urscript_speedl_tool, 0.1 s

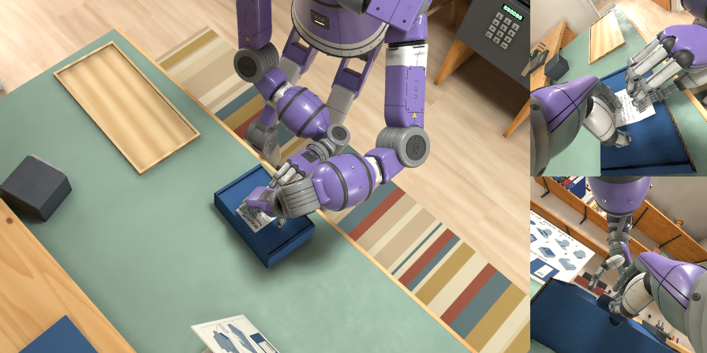R 138 1335 707, -60 47 -64, -32 -88 -34, 18, tips 15 27 124, 21 61 126, 4 61 125, -12 62 122. L 106 1346 658, 12 99 -9, 80 -15 -58, 50, tips 15 -13 125, 21 -77 125, 4 -80 125, -13 -81 121. Base. Camera 2167, 6 87 50, 100 -7 0

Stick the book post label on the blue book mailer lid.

speedl(in_tool([0.009, -0.008, -0.036, 0.00, 0.00, 0.00]), a=5) # right
rq_move(207) # right
set_thumb([0.000, 0.000, 0.000]) # right
set_index([0.000, 0.000, 0.000]) # right
set_middle([0.000, 0.000, 0.000]) # right
set_ring([0.000, 0.000, 0.000]) # right
speedl(in_tool([0.000, 0.000, 0.000, 0.00, 0.00, 0.00]), a=5) # left
rq_move(108) # left
set_thumb([0.000, 0.000, 0.000]) # left
set_index([-0.002, -0.018, -0.002]) # left
set_middle([0.000, 0.000, 0.000]) # left
set_ring([0.000, 0.000, 0.000]) # left
set_base([0.000, 0.000, 0.00])
